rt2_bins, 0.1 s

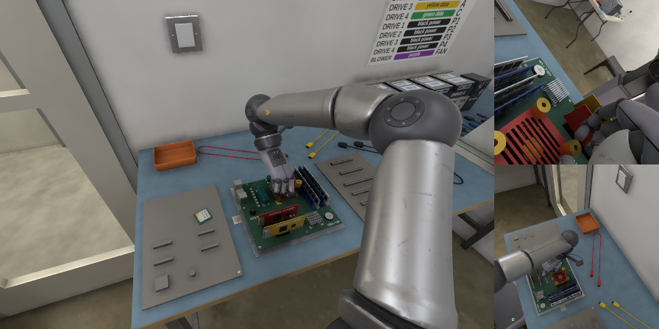R 402 -300 59, 0 -1 -100, -100 10 0, 11, tips 15 23 91, 14 56 91, 5 36 62, -9 34 55. Base. Head -30 42. Camera 124 -44 477, 64 -37 -67, -50 -87 0

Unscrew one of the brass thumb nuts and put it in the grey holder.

0 128 128 128 127 129 84 219 128 128 128 128 128 128 128 128 128 128 128 128 128 128 128 128 128
